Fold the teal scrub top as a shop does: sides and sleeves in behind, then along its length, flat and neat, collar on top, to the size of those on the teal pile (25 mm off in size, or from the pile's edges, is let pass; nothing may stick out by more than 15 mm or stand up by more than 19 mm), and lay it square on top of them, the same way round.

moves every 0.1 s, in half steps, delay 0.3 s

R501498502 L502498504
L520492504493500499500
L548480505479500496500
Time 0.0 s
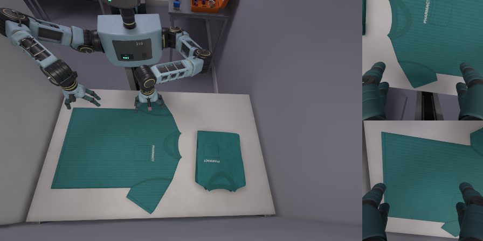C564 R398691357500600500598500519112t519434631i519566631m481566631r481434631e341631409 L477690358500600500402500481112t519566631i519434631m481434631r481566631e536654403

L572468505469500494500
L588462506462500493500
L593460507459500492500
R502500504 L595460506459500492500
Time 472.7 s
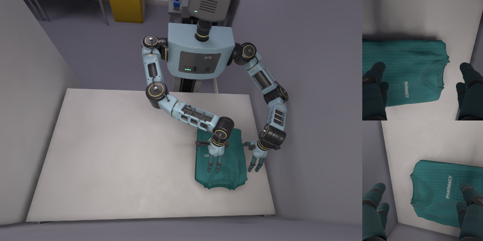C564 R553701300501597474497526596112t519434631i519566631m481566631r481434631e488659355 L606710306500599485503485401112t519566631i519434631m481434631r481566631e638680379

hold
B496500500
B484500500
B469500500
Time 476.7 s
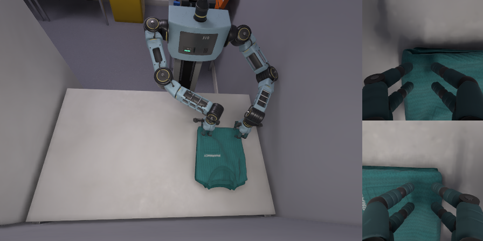C564 R557740351500600500503500600024t519480631i519520631m481521632r481479631e492679393 L607740350500600500501500400025t519520631i519479631m481478631r481522631e638689420

R498516501t500497501m500502501 L497516503t500504501i500496501m500496501r500504501
R497516503 L496516502
R497516503 L498516501t500504501
R497516503 L498516501i500497501
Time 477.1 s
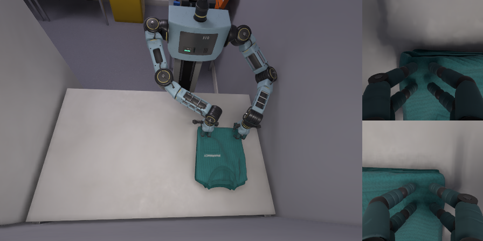C564 R556744351500600500503500600021t519481631i519518631m481519631r481481631e493681394 L607744350500600500501500400013t519515630i519486629m481486629r481515629e638691420

R498516501 L499514503m500499501r500501501
Ri500501500 L499510503
hold
hold
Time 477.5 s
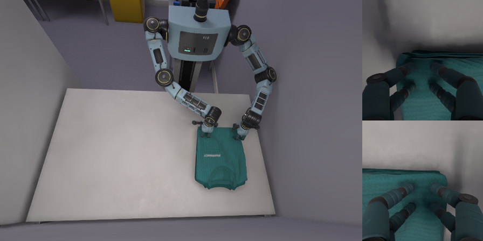C564 R556747351500600500503500600022t519480631i519519631m481520631r481481631e493682394 L607747350500600500501500400021t519519631i519481631m481481631r481519631e637691421

Li500499501
Lt500501501i500498501
hold
Rt499500500i500501500
R497504503 L498502501m500499500
R497506503 L498506501
hold
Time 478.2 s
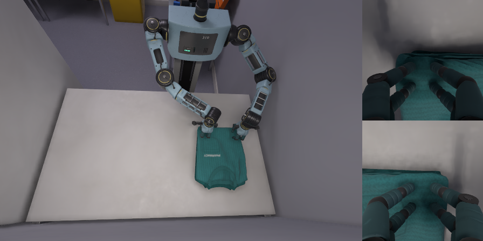C564 R557748351500600500503500600023t519481631i519519631m481520631r481481631e494682395 L607748350500600500501500400022t519519631i519481631m481481631r481519631e637692421

R498504501m500499500
R498504501i500501501 Li500498500
Lt500502500
Rt501500500
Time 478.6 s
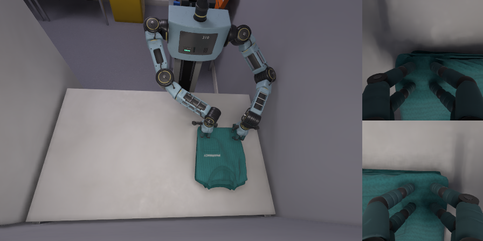C564 R556748351500600500503500600022t518481631i519519631m481520631r481481631e494682395 L607748350500600500501500400022t519519631i519481631m481481631r481519631e637692420

Rr500499500
hold
Li500497501
hold
Lr500501500
Lm500498501
hold
R498496501i500502500 L499496503
R498488501t499500501 L499488503
R498478501 L499478503
R497470503i500501500e496484491 L498470501
R497466503e496480491 L496466502i500499500
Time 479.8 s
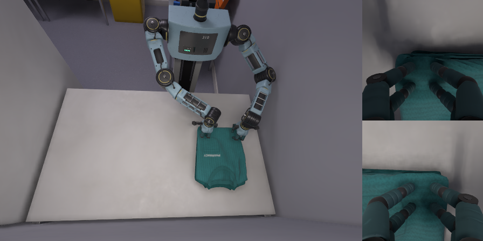C564 R557748351500600500503500600023t519481631i519519631m481520631r481481631e494682395 L607748350500600500501500400023t519519631i519480631m481480631r481519631e637691420

R497466503t500500499i500499500 L496466502t500499500i500501500m500501500
R497474503 L497472503
R497484503 Li500502500r500499500
R497492503r500501500
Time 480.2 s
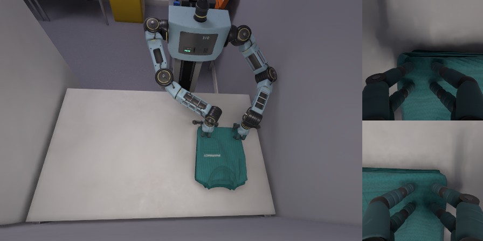C564 R557744351500600500503500600024t518481632i519521631m481519631r481480631e492679393 L607744350500600500501500400026t519521631i519479632m481479632r481520631e638690420

Rm500501500
hold
hold
R497486497498500501500t500493500i500507500m500507500r500492500 L497488499t500507500i500493500m500494500r500507500
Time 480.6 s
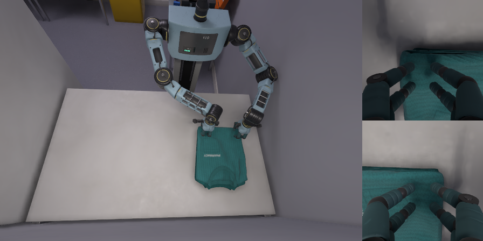C564 R556741351500600500503500600023t518481631i519520631m481519631r481480631e492679393 L607741350500600500501500400023t519519631i519480631m481480632r481519631e638689420

R496472491496498500500t500481500i500519500m500519500r500480500 L496476495497500499500t500518500i500482500m500482500r500519500
R493458485491498500500t500470500i500530500m500530500r500469500 L494464492496500500500t500529500i500470500m500470500r500530500
R492448482489498500500t500463500i500537500m500537500r500463500 L492456488494500501500t500536500i500463500m500463500r500537500
R491440480489498500500i500531500m500531500r500470500 L492450486494498501500t500531499i500468499m500467499r500533499
R490434478489496500500t501484500i500521499m500521499r500479499 L492446486493498499500i500478498r500522499
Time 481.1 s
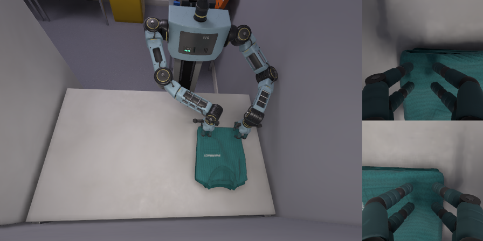C564 R556739350500600498503502600043t518470631i519529632m481529632r481471631e491677392 L607739349500600499501499400043t519530632i519471632m481472632r481528631e638689419

R491428475487496499500t501492500 L491442484493498499500
R490426474487496499500t500496500 L490440483493498499500
R488424473485496500500 L490436483494498501500i500498500
R488424473485496500500i500501500 L488436483494498501500
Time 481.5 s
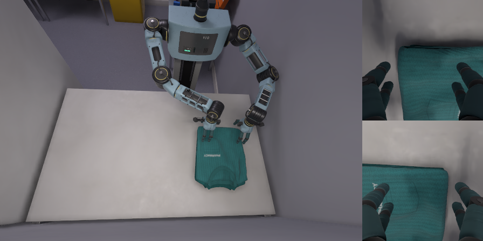C564 R555729346500600492501508600110t518437631i519563632m481563632r481437632e489672391 L606731347500600496501496400112t519565631i519437632m481436632r481564631e638686418

R488426473485496500500 L491438484493498499500
R490428474487496499500 L491440484493498499500
R491432475487498499500 L492444486493498499500
R493438479489498500500 L492448486494498501500
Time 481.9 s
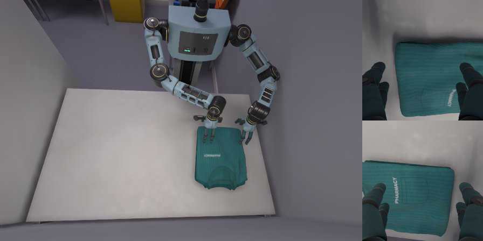C564 R554717341501599484499516599112t518434631i519566631m481566631r481434631e488667389 L605721343500600492502492400112t519566631i519434631m481434631r481566631e637683415

R492444482489498500500 L491454489494500501500
R493454485491498500500 L493462490494500501500
R493468490 L495474494
hold
